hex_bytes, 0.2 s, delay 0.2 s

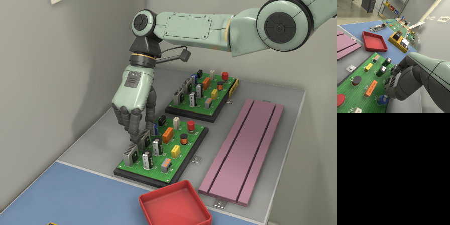R -104 543 721, 0 100 0, -43 0 -90, 26, tips 20 24 149, 20 85 150, 8 54 76, -14 51 67. Base. Camera 603, -4 56 83, 100 7 0

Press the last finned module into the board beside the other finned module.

7F77F06A7800800800BA07FF8018008008138008007F28268007F8811800800800
